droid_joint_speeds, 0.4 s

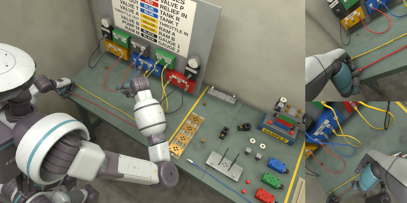R joints 52 39 -38 121 66 -84 124, 580 -13 968, -14 90 -41, 40 -33 -86, 16, tips 21 33 153, 23 83 155, 8 54 93. L joints -4 31 6 134 14 -71 28, 460 353 799, 4 1 -100, -98 -18 -4, 15, tips 24 -34 133, 26 -82 135, 8 -55 93. Torso joints 500. Base. Camera -68 -651 2067, 50 32 -80, 56 -83 2

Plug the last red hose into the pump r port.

[0.00, 0.00, 0.00, 0.00, 0.00, 0.00, 0.00, 0.87, 0.000, 0.000, 0.000, 0.000, 0.000, 0.000, 0.000, 0.000, 0.000, 0.00, 0.01, 0.00, 0.00, 0.01, 0.00, -0.01, 0.95, 0.000, -0.006, 0.000, 0.001, 0.015, 0.000, 0.000, 0.000, 0.000, 0.000, 0.000, 0.000, 0.000]
